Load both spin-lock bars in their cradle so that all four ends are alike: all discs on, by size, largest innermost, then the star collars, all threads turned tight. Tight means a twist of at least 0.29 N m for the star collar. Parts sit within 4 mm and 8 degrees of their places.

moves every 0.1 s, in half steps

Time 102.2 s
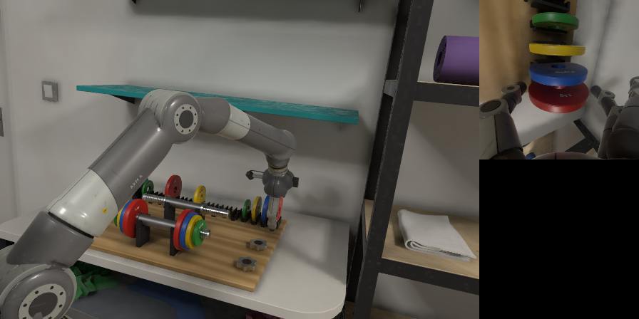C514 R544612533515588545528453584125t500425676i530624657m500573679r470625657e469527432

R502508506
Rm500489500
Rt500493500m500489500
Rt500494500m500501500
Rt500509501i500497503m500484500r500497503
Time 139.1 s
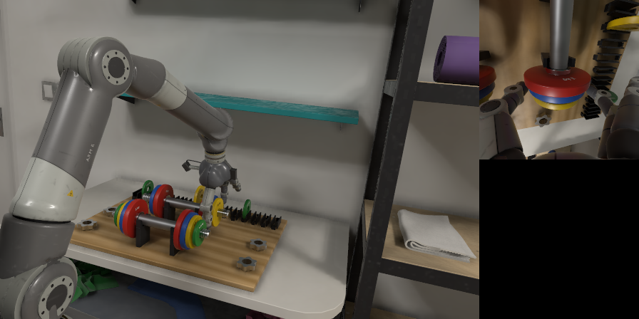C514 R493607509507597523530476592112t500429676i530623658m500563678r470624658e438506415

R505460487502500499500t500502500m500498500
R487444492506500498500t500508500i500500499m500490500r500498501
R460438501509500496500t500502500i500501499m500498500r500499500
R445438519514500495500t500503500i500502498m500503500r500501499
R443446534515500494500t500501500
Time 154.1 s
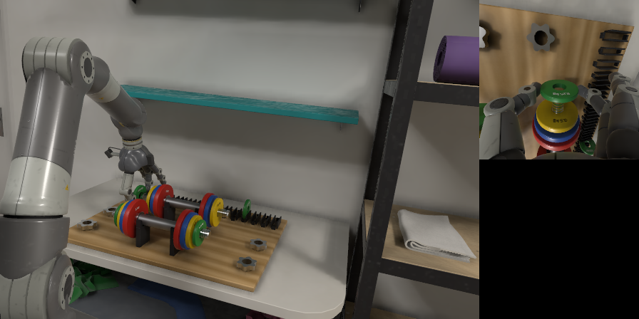C514 R429607530507597523530476592064t500456676i530599675m500543678r470601674e419507421

R522498490
R531496488
R534498489
R534500489
R529500490t500525494m500461488r500499500
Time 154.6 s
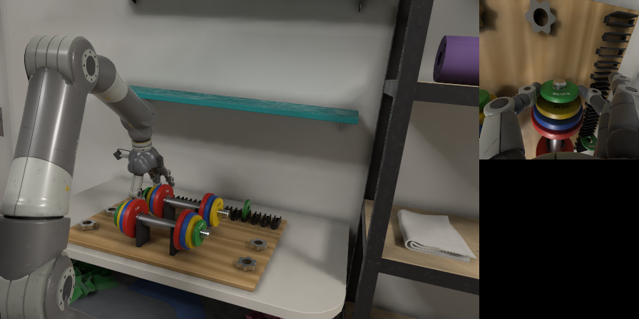C514 R437607527507597523530476592064t500456676i530599675m500543678r470601674e422506419

R520498491t500508499m500486498
R511498495t500499500m500501500r500501500
Rt500498500m500502500
Rt500497500m500502500
Rt500496500m500503500r500499500
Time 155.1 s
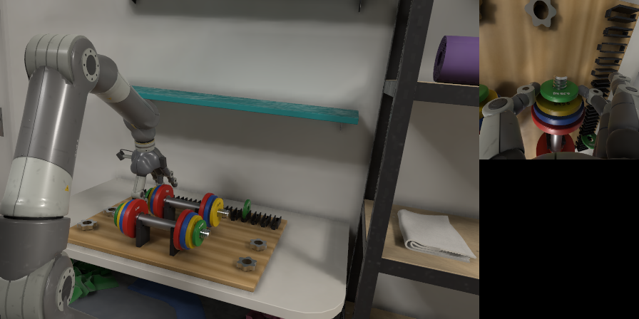C514 R439607526507597523530476592070t500453676i530599675m500546678r470602674e422506418

Rt500490500i500512492m500509500r500509494
Rt500489500i500515491m500510500r500511493
R503500501t500490500i500516490m500509500r500514491
Rt500497500i500514489m500502500r500512491
R497496499i500508493r500509493
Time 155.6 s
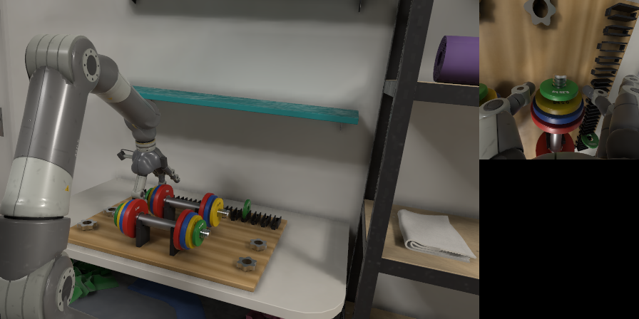C514 R440607526508597523530476592091t500442676i530618663m500556678r470618663e423506418

R492476496r500508493
R492454491502500499500t500501500i500509492
R516438481506500498500r500503497
R549430476509500496500i500508493r500504496
R574434483511500498500i500504497
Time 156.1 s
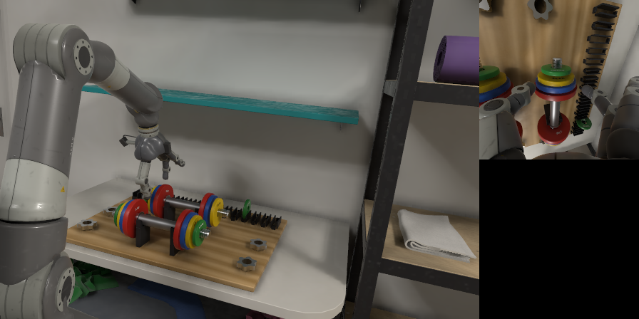C514 R446592522509595528529470591090t500443676i530625657m500555678r470621660e423502409

R585446497511500498500i500501499r500505496
R596462512509500496500
R600474521511500495500r500503497
R600486528511500498500
R598492532511502498500
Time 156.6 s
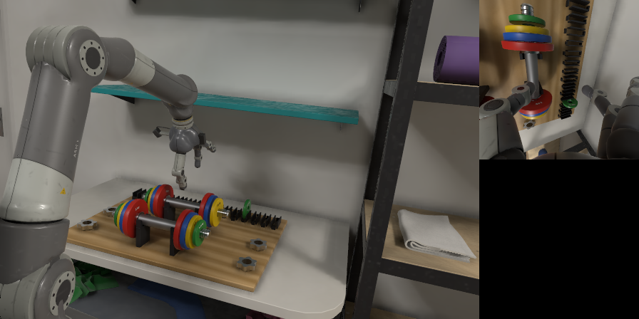C514 R472584527512592537528461588089t500443676i530625657m500555678r470625657e429502409

R600498533509502496500
R599506531509500496500
R596520531512500496500e527520540
R593534526512500496500
R586552519511500495500
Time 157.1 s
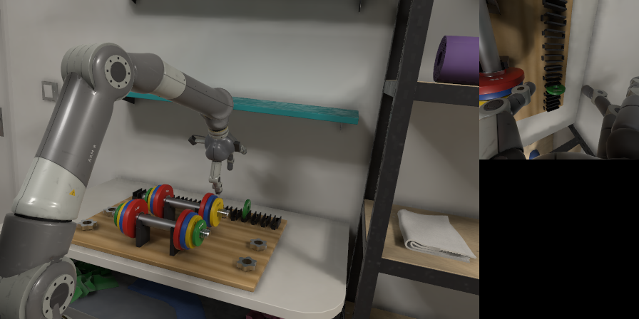C514 R499589535515588545527452584089t500443676i530625657m500555678r470625656e437508421

R580568513511500495500
R569576508511500498500
R557578505509500499500
R544566501506502498500
R529546500
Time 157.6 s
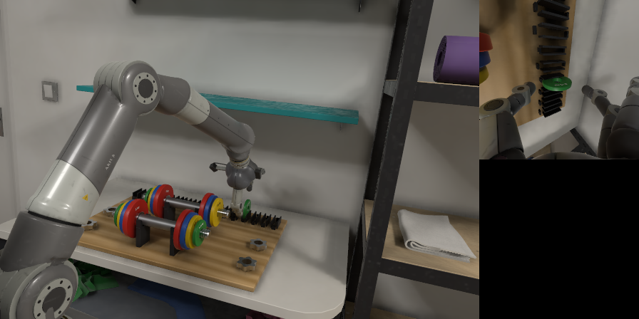C514 R516608537516585551527447580089t500443676i530625657m500555678r470625656e448515428

R512524499503500498500
hold
hold
R500500500
R501502502498500501500
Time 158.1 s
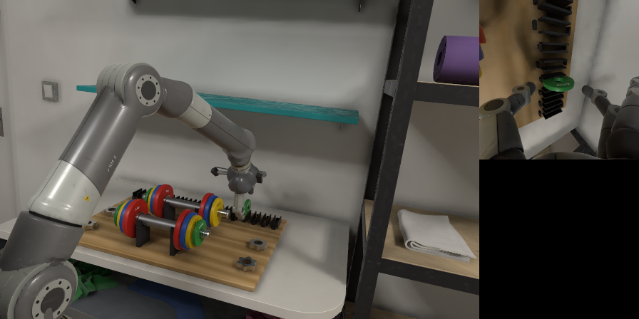C514 R517610537517584552526445580089t500443676i530625657m500555678r470625656e450515428

R503510508489500505500
R503518515480500506500
R504522519476500507500
R505518518476500507500
R506516515476500507500
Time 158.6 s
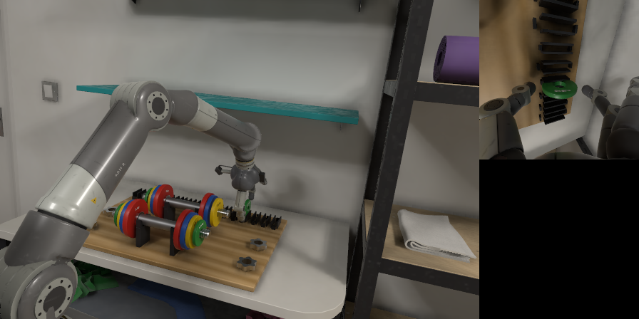C514 R518614541512592536529462588089t500443676i530625657m500555678r470625656e452524440

R505516514478500508500t500504500m500496500
R501512509486500505500t500512500m500488500
R502506503t500512500m500488500
Rt500512500m500488500
Rt500512500m500488500
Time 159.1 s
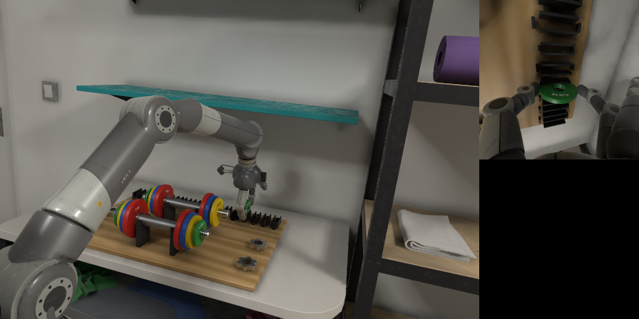C514 R519617542509596526530473592068t500453676i530625657m500544678r470625656e455532447

Rt500505499i500499501m500491498r500499501
Rt500516497i500495504m500473493r500494506
Rt500528493i500493506m500456485r500493506
Rt500533491i500493506m500452482r500493506
R500498500503500501500t500534490i500492506m500451481r500492506
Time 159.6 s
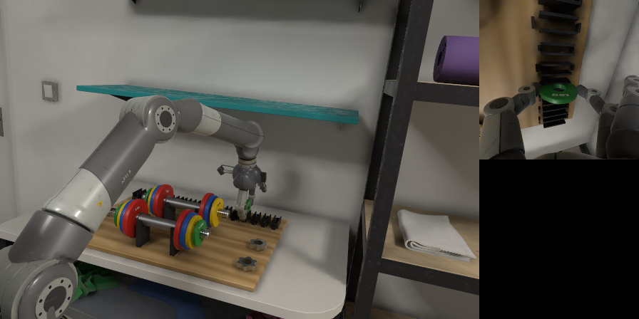C514 R519617542508596526530472591064t500455676i530618663m500542678r470618663e455532446

R500492500514500495500i500492506r500492506
R501484497526500492500t500533491i500492506m500450481r500492506
R498474494532500490500i500492505r500492505
R498474494531500488500i500492505r500492505
R497466492522500492500
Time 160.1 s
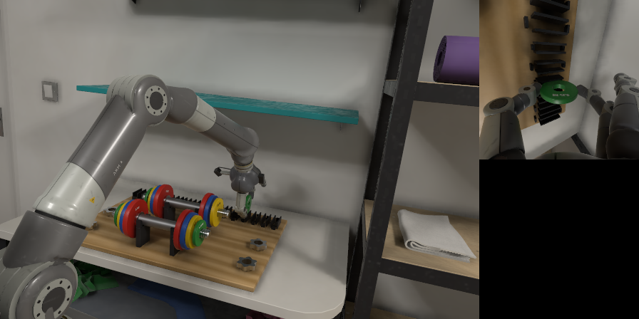C514 R519612542516586548527450582064t500455675i530605671m500543678r470605671e452521435

R497460485i500494503r500494503
R494468460497500502500
R491482434486500505500i500496502r500496502
R488492416480500506500i500496502r500495502
R485498411478500508500
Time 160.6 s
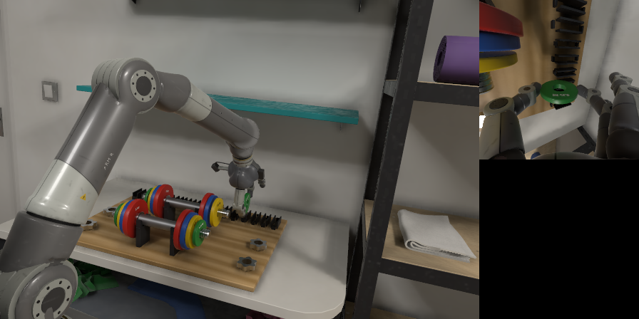C514 R516607526513590541528457586064t500455675i530599675m500543678r470598675e448513426

R481500409480500506500
R479500410480500506500i500497501r500498501
R480500419478500508500
R481500433480500506500
R474500462486500505500
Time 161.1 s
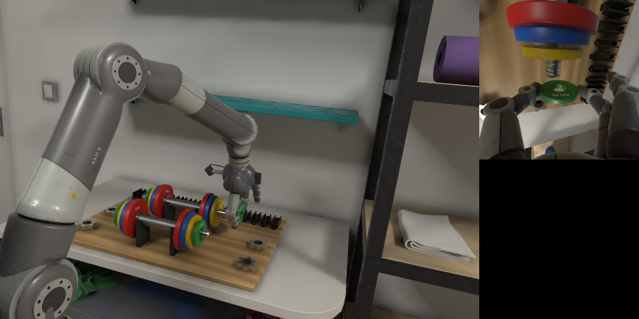C514 R511607505508596526530473592064t500455675i530595676m500543678r470595676e444508417

R470498489492500503500
R480500499
R496500501
R502498499498500501500
R500498500
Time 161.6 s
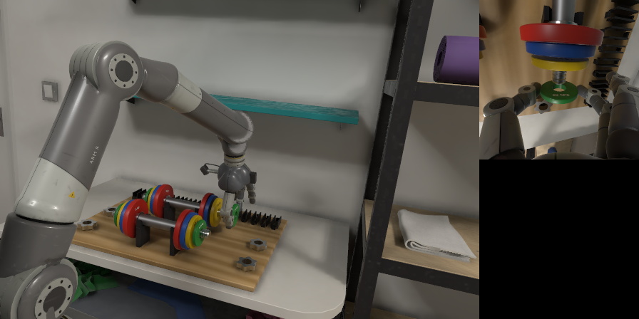C514 R507607504507597523530476592064t500455675i530595676m500543678r470595676e442507417

hold
hold
R489498502
R477500506
R467498508
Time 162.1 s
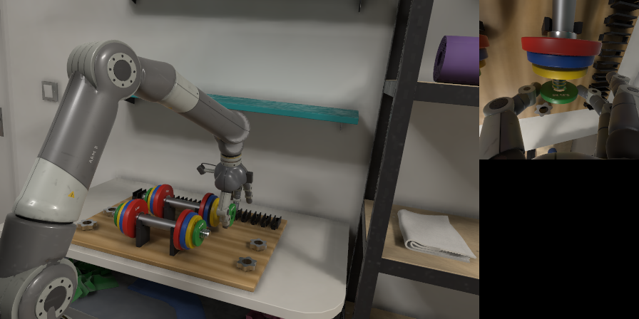C514 R504608505507597523530476592064t500455675i530595676m500543678r470595676e441507416

R465498509
R466498511
R471500510t500525494m500461488
R480500506t500509499m500486498
R489498502t500499500m500501500
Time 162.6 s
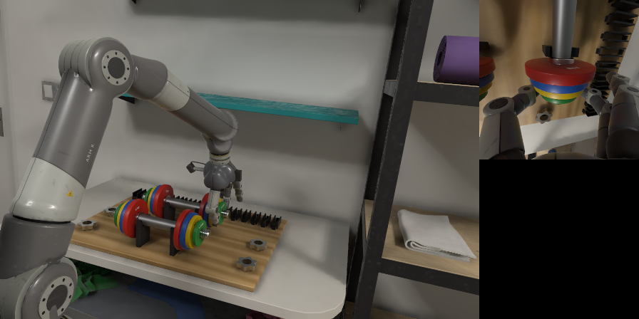C514 R497608507507597523530476592066t500455676i530595676m500544678r470595676e438506416

R494498502t500498500m500502500
Rt500497500m500502500
Rt500496500m500503500
Rt500490500i500514492m500509500r500514492
Rt500490500i500520489m500510500r500519489
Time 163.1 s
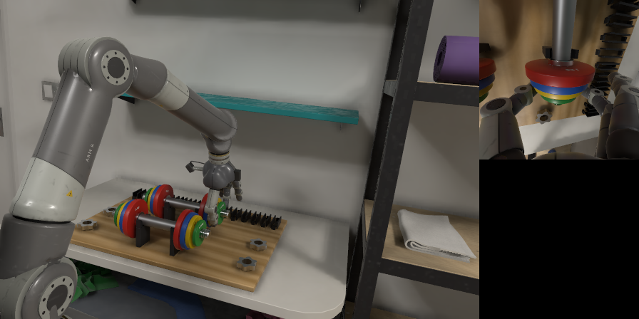C514 R496607508507597523530476592080t500448676i530602673m500551678r470602673e438506415

R498500501t500490500i500520488m500509499r500520488
R500500500i500517488m500494499r500517488
R502500499t500509500i500505496m500474497r500506496
Rt500501500i500507494m500499500r500507494
Rt500501500m500503501
